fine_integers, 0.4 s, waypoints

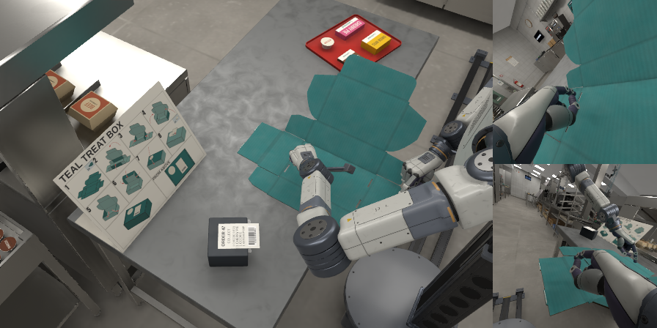R 169 -34 873, -6 49 -87, 60 71 36, 0, tips 33 78 95, 29 110 121, 5 40 64, -10 37 59, -22 37 54. L 493 49 881, 14 -19 -97, -62 75 -23, 0, tips 33 -78 95, 29 -109 122, 6 -40 64, -10 -37 59, -22 -37 55. Base. Camera 225 826 2010, 31 -49 -81, -85 -53 0
16882,-3425,87303,-8853,-27064,-6835,0,3300,7817,9478,2852,10986,12143,549,3983,6435,-993,3738,5868,-2209,3738,5436,49254,4887,88080,-10280,28733,-3453,0,3257,-7751,9471,2898,-10938,12173,573,-4014,6386,-1004,-3739,5862,-2228,-3748,5482,0,0,0

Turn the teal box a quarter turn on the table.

22850,-2449,88176,-13626,-26666,-4495,0,3276,7818,9465,2843,10924,12113,543,4007,6480,-997,3743,5862,-2192,3740,5426,61020,1516,88507,-13569,27115,-2952,54,3248,-7768,9450,2899,-10958,12166,569,-4011,6441,-1007,-3742,5853,-2211,-3752,5473,-2,-5,-2
